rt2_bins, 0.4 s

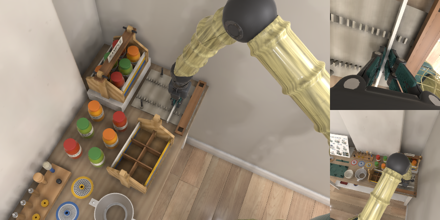R 692 -429 808, 0 0 -100, -100 -5 0, 11. Camera 497 171 2003, 17 -40 -90, -89 -46 4

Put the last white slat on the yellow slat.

0 128 128 128 128 128 128 255
